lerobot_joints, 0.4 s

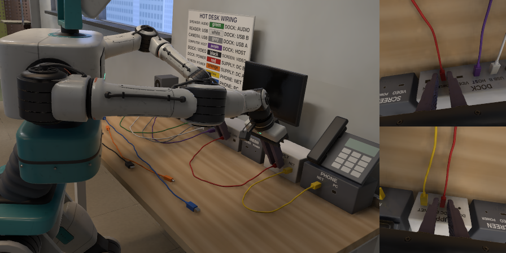R joints 88 3 -101 55 -103 53 -146, 684 32 812, 47 21 -86, -40 92 0, 21. L joints 102 44 -117 103 60 -68 93, 577 273 813, 48 21 -85, -41 91 0, 21. Torso joints 275. Base. Camera 187 -915 1284, 20 92 -34, 98 -19 6
{"right_j1.pos": 88.0, "right_j2.pos": 3.3, "right_j3.pos": -100.8, "right_j4.pos": 54.6, "right_j5.pos": -102.7, "right_j6.pos": 53.0, "right_j7.pos": -145.5, "right_grip.pos": 16, "left_j1.pos": 101.6, "left_j2.pos": 43.8, "left_j3.pos": -117.3, "left_j4.pos": 103.3, "left_j5.pos": 60.4, "left_j6.pos": -67.8, "left_j7.pos": 93.2, "left_grip.pos": 16, "t1.pos": 274.7, "forward.pos": 0.0, "left.pos": 0.0, "turn_left.pos": 0.0}

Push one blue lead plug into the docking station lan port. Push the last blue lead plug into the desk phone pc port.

{"right_j1.pos": 94.6, "right_j2.pos": 8.7, "right_j3.pos": -102.3, "right_j4.pos": 70.0, "right_j5.pos": -107.0, "right_j6.pos": 60.3, "right_j7.pos": -125.8, "right_grip.pos": 20, "left_j1.pos": 107.8, "left_j2.pos": 45.8, "left_j3.pos": -116.3, "left_j4.pos": 109.7, "left_j5.pos": 64.9, "left_j6.pos": -76.0, "left_j7.pos": 98.8, "left_grip.pos": 20, "t1.pos": 274.6, "forward.pos": -0.2, "left.pos": -0.1, "turn_left.pos": 0.0}
